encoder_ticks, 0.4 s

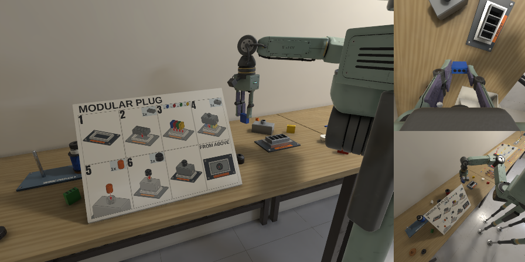R joints 59 107 -77 112 -70 95 -49, 659 5 137, 0 0 -100, -96 -27 0, 33. Torso joints 610. Base. Camera -29 417 390, 88 -27 -38, -31 -95 -5
2715,3263,1169,3325,1257,3128,1488,33,610,0,0,2048

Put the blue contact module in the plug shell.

2713,3263,1167,3324,1256,3128,1489,28,610,-19,-36,2049
